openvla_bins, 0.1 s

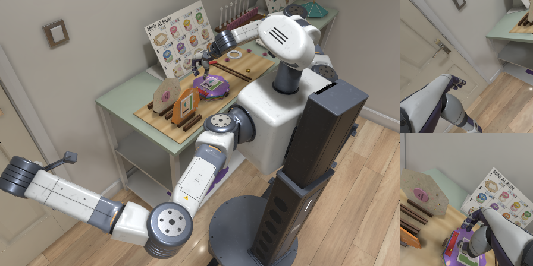R 1 -264 1327, -5 69 72, -77 -49 42, 27, tips 15 23 125, 24 65 126, 7 66 125, -10 40 66, -21 39 60. L -420 158 812, -1 69 72, 58 59 -55, 96, tips 15 12 123, 21 -106 124, 4 -106 125, -13 -107 122, -28 -104 102. Base. Camera 925, 1 -69 -72

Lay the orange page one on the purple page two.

127 127 113 131 127 129 44 128 127 128 128 127 128 128 125 128 128 128 128 128 128 128 128 128 128 128 128 128 255 128 128 128 128 128 128 128 128 128 128 128 128 128 128 128 128 128 128
